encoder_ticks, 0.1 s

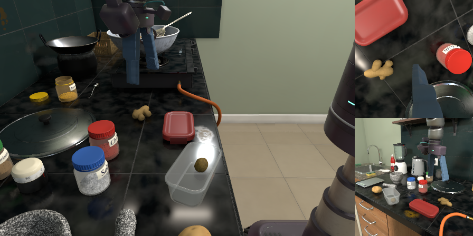R joints -13 24 13 8 -1 24 7, 724 -37 998, 7 10 -99, 34 93 12, 108. Torso joints 342. Camera 595 580 1236, 1 -86 -51, -100 -1 0
1904,2323,2201,2138,2033,2319,2132,108,342

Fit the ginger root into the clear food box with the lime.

1914,2347,2215,2122,2078,2311,2130,108,342
